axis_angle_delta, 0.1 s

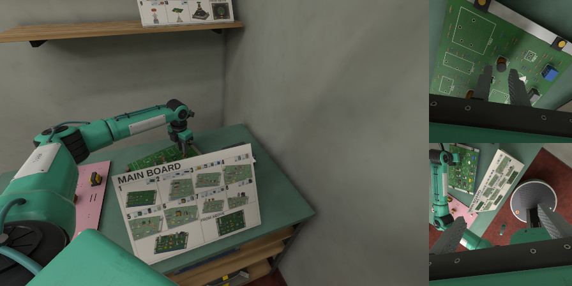R 460 76 1499, 8 18 -98, -4 -98 -19, 110. L 635 463 858, 0 1 -100, -21 -98 -1, 25. Base. Camera 131 41 1443, 68 35 -65, 45 -89 0

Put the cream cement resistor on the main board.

right position: 0.0 0.0 0.0
left position: -3.6 1.5 2.5; rotation: -0.01 0.01 1.00 4.0
